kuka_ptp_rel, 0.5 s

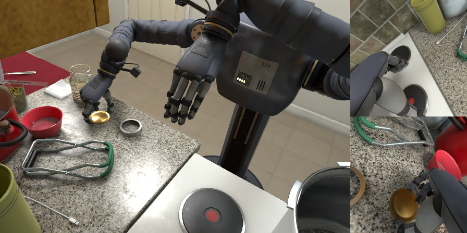R joints 25 78 -20 125 59 -74 45, 474 -365 10, 0 0 -100, 100 -8 0, 43, tips 15 7 119, 15 87 120, 6 44 75, -10 40 66, -21 39 60. L joints 119 12 -82 91 82 -96 78, 508 -38 252, 0 0 -100, -100 0 0, 96, tips 15 12 123, 21 -106 124, 4 -106 125, -13 -107 122, -28 -104 102. Torso joints 619. Camera 887 157 559, -67 -38 -64, -56 83 9

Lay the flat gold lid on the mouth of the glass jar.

R: PTP_REL {A1 -0.51, A2 -0.27, A3 -0.36, A4 -0.22, A5 -0.69, A6 0.54, A7 0.09}
R: GRIP(38.2)
R: SET_thumb({thumb_x -0.1, thumb_y 4.5, thumb_z -1.9})
R: SET_index({index_x 0.1, index_y -4.1, index_z -0.7})
R: SET_middle({middle_x 0.0, middle_y 0.0, middle_z -1.1})
R: SET_ring({ring_x 0.0, ring_y 0.0, ring_z -1.0})
L: PTP_REL {A1 -0.07, A2 -0.12, A3 -0.07, A4 -0.28, A5 -0.05, A6 0.07, A7 -0.16}
